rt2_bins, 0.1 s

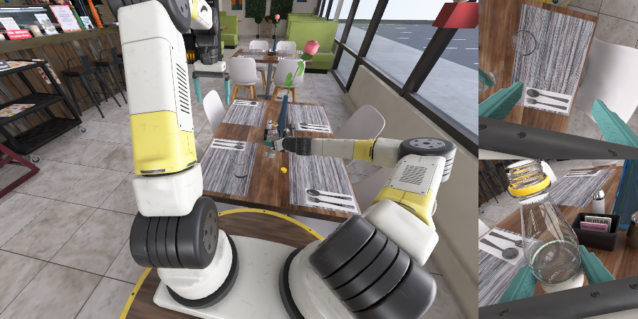R 770 4 87, 70 54 -47, 61 -79 0, 60. L 645 268 352, 0 0 -100, 0 100 0, 110. Camera -52 16 660, 74 15 -66, 20 -98 0

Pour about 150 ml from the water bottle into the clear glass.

0 128 128 128 128 128 128 124 128 128 128 128 128 128 0
